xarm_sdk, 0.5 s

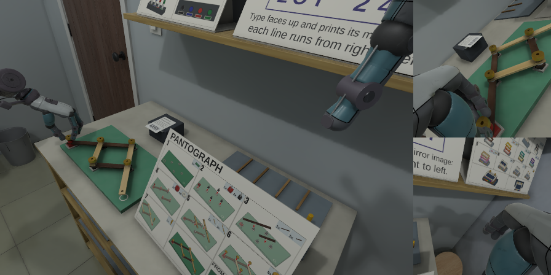R 590 -99 522, 0 -1 -100, 87 -50 0, 119, tips 21 -14 152, 30 130 154, 6 130 155. L 309 763 70, 1 -5 -100, -98 18 -2, 17, tips 22 -39 153, 34 -75 155, 9 -77 154. Base. Camera 334 -136 609, 48 66 -58, 83 -56 6
right.set_servo_cartesian([589.8, -99.3, 522.1, 179.9, 0.4, 60.0])
right.set_gripper_position(850)
right.move_thumb(21.3, -13.6, 151.9)
right.move_index(29.9, 129.6, 153.6)
right.move_middle(5.8, 130.3, 154.5)
left.set_servo_cartesian([308.9, 763.3, 70.2, -179.1, -2.5, -100.2])
left.set_gripper_position(119)
left.move_thumb(22.2, -38.5, 153.0)
left.move_index(33.8, -74.8, 154.9)
left.move_middle(9.2, -76.5, 153.8)
base.move(0.0, 0.0, 0.0)

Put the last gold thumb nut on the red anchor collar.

right.set_servo_cartesian([590.3, -98.8, 521.6, 179.9, 0.5, 60.0])
right.move_thumb(21.2, -13.5, 151.9)
left.set_servo_cartesian([310.0, 765.3, 69.0, -179.4, -3.2, -155.2])
left.set_gripper_position(10)
left.move_thumb(22.2, -47.5, 151.0)
left.move_index(32.6, -68.5, 153.0)
left.move_middle(8.2, -72.6, 152.8)
base.move(0.0, -0.1, 0.0)
